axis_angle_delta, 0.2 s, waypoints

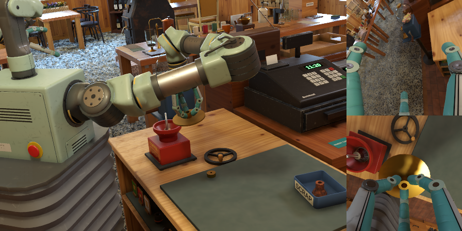R 338 -340 1109, 13 -7 -99, -78 -62 -6, 15, tips 0 -15 146, 13 8 146, -14 8 146. L 419 238 1302, 82 -29 -50, -39 -91 -11, 142, tips 0 82 147, 71 -41 147, -71 -41 147. Base. Camera -832 -774 1590, 86 36 -36, 35 -93 -10

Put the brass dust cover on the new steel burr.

right position: 9.4 11.8 -0.2; rotation: 0.51 0.86 -0.01 8.0; gripper: 0.1; thumb: 0.0 1.2 -0.6; index: -1.6 -0.8 -0.9; middle: 1.6 -0.9 -1.0
left position: -0.1 0.0 0.0; rotation: -0.45 -0.60 -0.67 0.1
base: 0.0 0.0 0.0
